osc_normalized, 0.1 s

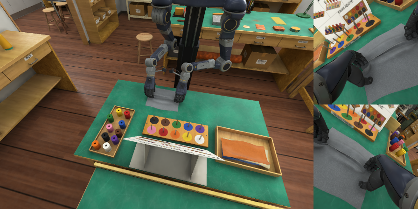R 322 -210 18, -5 11 -99, 100 0 -5, 46, tips 15 16 125, 21 78 126, 4 76 125, -13 78 122, -27 80 109. L 325 -27 18, -5 -12 -99, -100 0 5, 47, tips 14 -15 124, 21 -78 126, 4 -77 125, -12 -78 122, -28 -80 109. Base. Camera 1087 -10 836, -62 -14 -77, -22 97 0

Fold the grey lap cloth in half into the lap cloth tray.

[-0.002, 0.000, 0.000, 0.000, 0.000, 0.000, 0.07, 0.000, 0.000, 0.000, 0.000, 0.000, 0.000, 0.000, 0.000, 0.000, 0.000, 0.000, 0.000, 0.000, 0.000, 0.000, -0.005, -0.002, 0.000, 0.000, 0.000, 0.000, 0.07, 0.000, 0.000, 0.000, 0.000, 0.000, 0.000, 0.000, 0.000, 0.000, 0.000, 0.000, 0.000, 0.000, 0.000, 0.000, 0.000, 0.000, 0.000]
